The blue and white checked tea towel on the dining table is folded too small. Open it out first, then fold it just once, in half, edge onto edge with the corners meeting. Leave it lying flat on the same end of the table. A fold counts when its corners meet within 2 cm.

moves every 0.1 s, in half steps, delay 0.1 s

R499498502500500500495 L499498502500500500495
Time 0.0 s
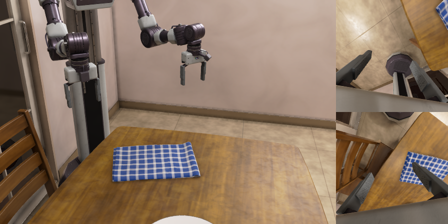C526 R419642562500600500584500554104e383606625 L528653643500600500416500446104e478612697

R503492499495490497500 L497488494496512495500
R511482497487476495491 L493474483490532490490
R516476495481466494500 L489462474486548483500
R517474493481462494494 L490458472486552481494
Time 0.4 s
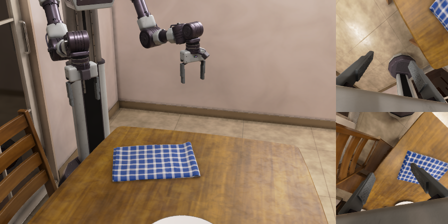C526 R420641561502600495579502562094e383607626 L527650641504600496409502458094e477613698

R517474493480460496500 L490458469486552479500
R518472492477460496494 L492460468486552479494
R520474493476462498500 L490460467488552475500
R520474493478462499494 L492460468489552474494
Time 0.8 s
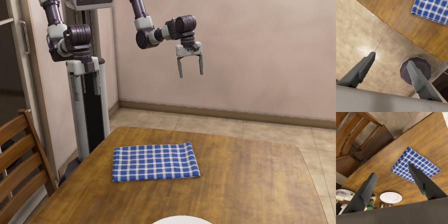C526 R424636559508598482560510580083e383609629 L526642635514598483401513491083e473614697

R520472493477462501500 L491458470492552473500
R518472492477462501494 L491458470493550471494
R519474494476462503500 L490458469495548472500
R519474494476462507496 L490460469497548471497
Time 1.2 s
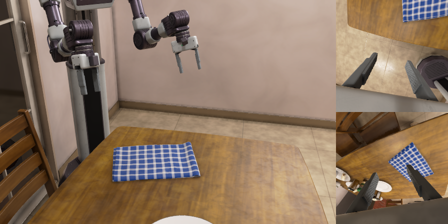C526 R428631557514594469537524590073e383610631 L524634628525593471408532524073e469615697

R522476498475460512500 L490460472499546472500
R521476500475458516500 L489462474499546472497
R522478505476456519497 L486464476500544475500
R523478508478454524494 L485466478504544477497
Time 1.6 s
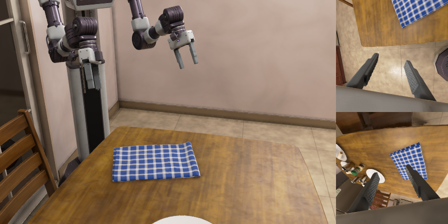C526 R432627557516590459513539591070e381611632 L523627623531588463425546548067e468615697

R525480509478454527500 L482464479505544475500
R526478507478454527500 L485464478505544473497
R523478508478456527500 L485466478505542473500
R525476509479456530495 L485464478505542473497
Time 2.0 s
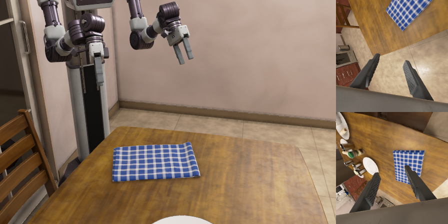C526 R437622558515585450473552581064e379610629 L520620618534583455455556570061e465615694

R524478511480456532500 L482464479505542473500
R523478508480458532496 L484464480505540473497
R525478509479458534500 L482464479506540472500
R525478509479458534497 L485466478506540469497
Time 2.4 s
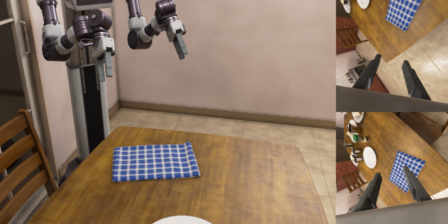C526 R442619559513581443444553564055e378608625 L517614614535579450483558580055e463613690

R525478509481458535500 L485466478506538469500
R524480511483460536500 L484464480506538469500
R525478509482462538497 L484462480507538470500
R525478509482462538494 L484464480508536468495
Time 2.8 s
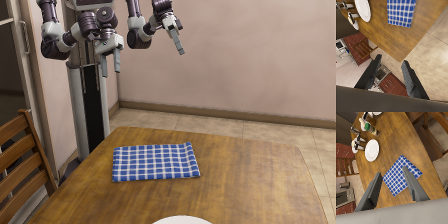C526 R447614561510575435415541534051e379604620 L513607609537573443521553582052e462612688

R523476508481462540500 L485464478508536465500
R525478509482464541500 L484466480508536465496
R524478511482464541500 L484464480508536465500
R525476509481464542500 L482464479508534465500
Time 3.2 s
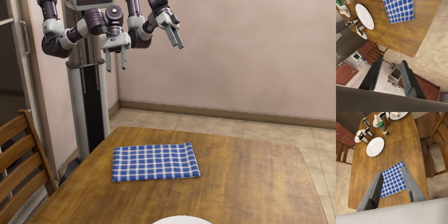C526 R452610562508569428402518506046e383600616 L510600604538568438552540575044e462611685

R519482508487474532500 L486472483505526473500
R509490505493488517497
L498494499500504496500
hold
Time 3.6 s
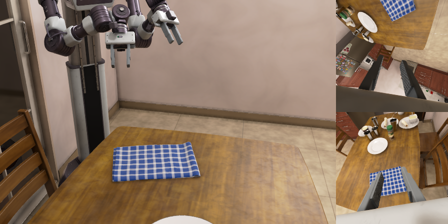C526 R456608563507564424400500491043e386597614 L509596601539565434568529568044e463610683

hold
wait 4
R498496504 L497496505
R497496505
hold
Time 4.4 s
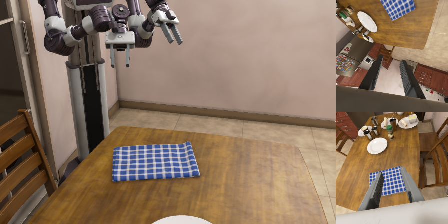C526 R455608563507564424400500491043e386597614 L508596601539564434568528568044e463610683

hold
hold
hold
R499502502 L500502504
R499510502e498508495 L500510504e504510497
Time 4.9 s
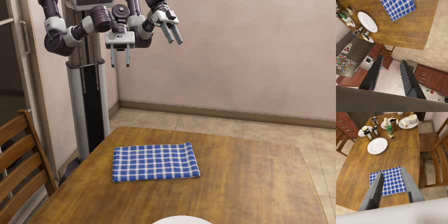C526 R455608563507564424400500491043e386597615 L508596601539564434568528568044e463610683

R499520502e500520496 L498520504e502520496
R499528502e501532498 L499528502e503530495
R499534502e501536498 L500534500e505536498
R499544502e499542497 L499544502e508544502
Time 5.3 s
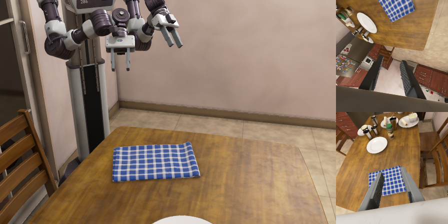C526 R455612563507564424400500491043e386601614 L508600601539564434568528568044e462613683

R498552504e497544496 L498552504e512548507
R498556504e496544495 L498556504e514550512
R498552504e496542495 L499552502e513548509
R499546502e500542496 L499546502e510546503
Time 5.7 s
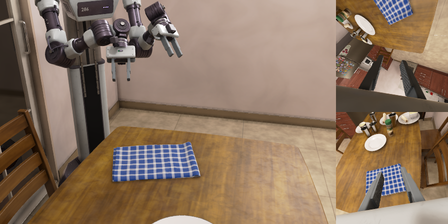C526 R455623564507564424400500491043e386610614 L508611601539564434568528568044e463623684

R499544502e501544498 L499544502e504546500
R499542502e501544498 L498542504e504546497
R499544502e501546498 L498544504e504546500
R497546501e501546498 L498546504e506546501
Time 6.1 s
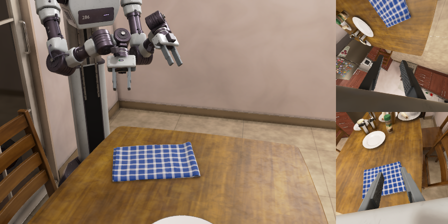C526 R455632564507564424400500491043e385619614 L508620601539564434568528568044e464632684

R499548502e499544497 L499548502e508546502
R499546502e499544497 L499546502e506546501
R499544502e501544498 L499546502e504546500
R499542502e501544498 L499542502e504544497
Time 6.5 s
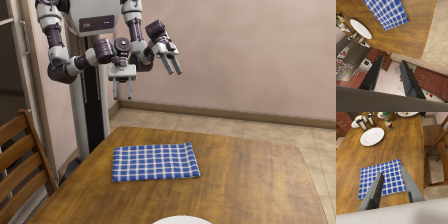C526 R455642563507564424400500491043e385628614 L508630601539564434568528568044e464642684

R498546504e501544498 L499544502e506546501
R499544502e501544498 L499542502e504544500
R499546502e499544497 L500546504e506546501
R499542502e501544498 L499544502e504546500
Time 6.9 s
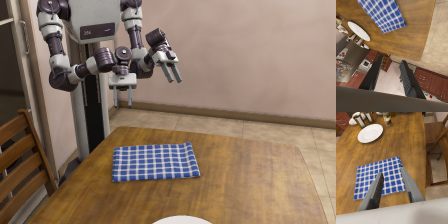C526 R455651563507564424400500491043e385637614 L508639601539564434568528568044e464651684

R499544502e501544498 L499546502e506546501
R499546502e501546498 L499546502e506546501
R499546502e499544497 L500546504e506546501
R499544502e499544497 L499544502e506546501
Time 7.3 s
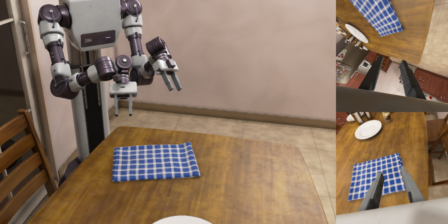C526 R455660563507564424400500491043e385647614 L508648601539564434568528568044e464660684

R499544502e501546498 L499544502e504546500
R499546502e501546498 L499544502e505546498
R499546502e501546498 L499544502e503546499
R499548502e499546497 L499546502e504546500
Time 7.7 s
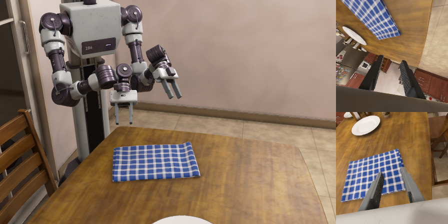C526 R455669563507564424400500491043e386656614 L508658601539564434568528568044e464669684

R497546501e501546498 L499546502e504546500
R497544501e500546500 L498546504e506546501
R499542502e501544498 L499542502e504546500
R498538504e503546499 L499538502e500544496
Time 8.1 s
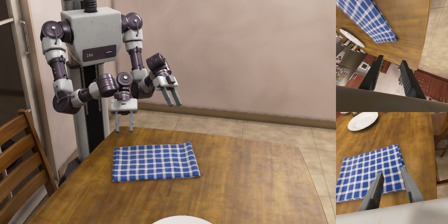C526 R455679563507564424400500491043e385665614 L508667601539564434568528568044e464679684

R499532502e506546501 L499532502e495540488
R499524502e504534500 L499524502e498530492
R499514502e503518499 L499514502e502518496
R499504502 Le506506501
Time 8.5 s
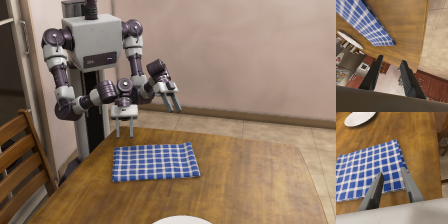C526 R455685563507564424400500491043e386674614 L508673601539564434568528568044e462687682

hold
R499500502
hold
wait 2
R504530502500498500500
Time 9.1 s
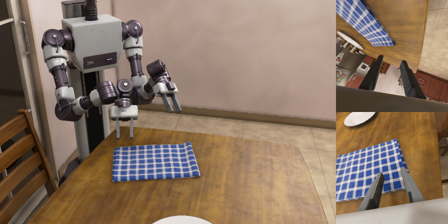C526 R455685563507564424400500491043e386675614 L508674601539564434568528568044e462688682

R509558500
R509570500
R507558499
R504544502
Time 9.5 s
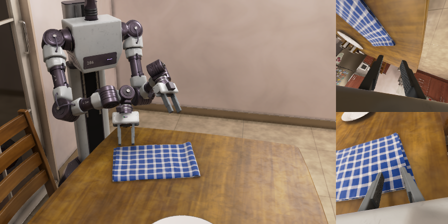C526 R457694563507564424400500490043e384673611 L508674601539564434568528568044e462688682

R501534503501500498493
R499518502
R500518500503498499490
R500518500502498501490
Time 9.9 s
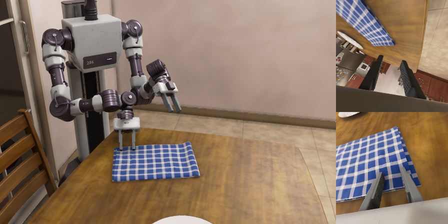C526 R457699563507563423400500491041e382671609 L508673602539564434568529568044e463687682

R500518500502500501490
R500518500
R500518500504498500490
R501518498504498500500
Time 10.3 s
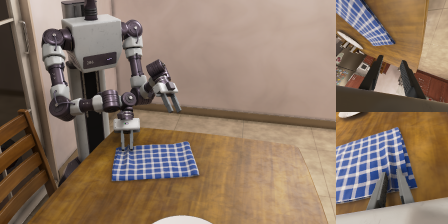C526 R457700563507563422400500491024e382670608 L508674602539564434568528568044e463688683

R501518498504498500490
R500518500504500500494
R498518499503500499495
hold
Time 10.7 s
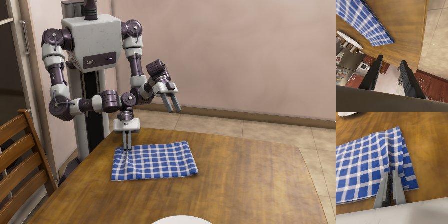C526 R457701562508563423400500490007e382670608 L508674602539564434568528568044e463688683

R498518499
hold
hold
hold
